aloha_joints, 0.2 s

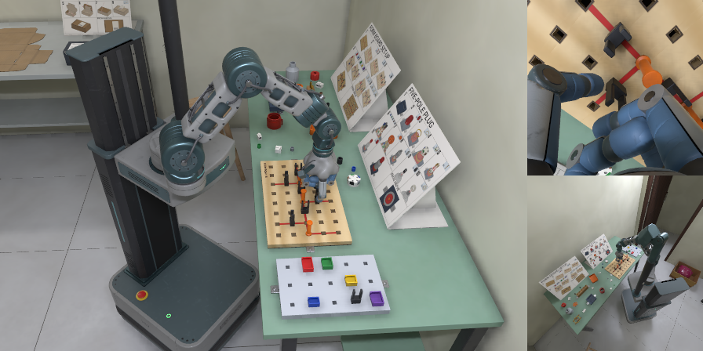R joints 31 -81 33 103 0 44 -80, 458 221 68, 0 1 -100, -65 76 1, 38, tips 0 -29 157, -15 0 129, 0 28 158, 23 0 97. Torso joints 578. Base. Camera 934 -705 1042, -45 60 -66, 80 60 1
[0.540, -1.412, 0.574, 1.800, -0.006, 0.763, -1.401, 0.24, 0.000, -0.029, 0.157, -0.015, 0.000, 0.129, 0.000, 0.028, 0.158, 0.023, 0.000, 0.097, 0.578, 0.000, 0.000, 0.000]

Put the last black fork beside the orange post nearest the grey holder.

[0.540, -1.410, 0.560, 1.798, -0.007, 0.778, -1.403, 0.24, 0.000, -0.029, 0.157, -0.017, 0.000, 0.127, 0.000, 0.028, 0.158, 0.023, 0.000, 0.099, 0.578, 0.000, 0.000, 0.000]
